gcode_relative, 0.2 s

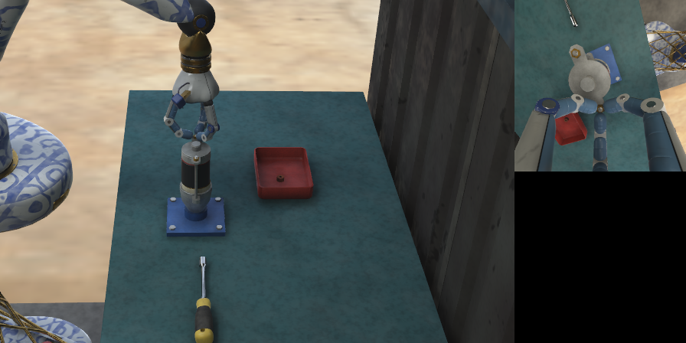R 477 165 177, 6 -11 -99, -89 44 -10, 12, tips 0 -14 133, 12 7 133, -12 7 132. Base. Camera 1089 -1169 1113, -28 77 -57, 93 36 4

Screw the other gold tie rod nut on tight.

G91 G1 X0.0 Y0.0 Z0.0 A0.0 B0.0 C-0.4 S2.1
M100 (thumb) 0.0 4.6 0.0
M100 (index) -4.7 -2.4 -1.0
M100 (middle) 3.8 -2.6 0.0
